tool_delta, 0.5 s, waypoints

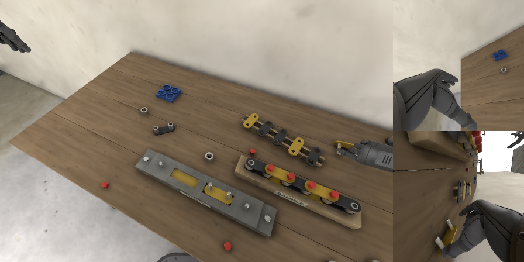R 469 480 286, 24 71 66, -94 0 35, 50, tips 13 -3 104, 13 82 105, 5 37 62, -8 34 56, -18 33 50. L -389 220 359, 0 100 0, -3 0 -100, 81, tips 13 10 103, 18 -89 104, 3 -90 105, -11 -90 102, -24 -88 86. Base. Head 1 52. Camera 523, 0 79 61, 100 0 0

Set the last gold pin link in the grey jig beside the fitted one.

R501501541499500499499t500500500i500500500m500500500l500500500 L500500500500500500500 B500500500
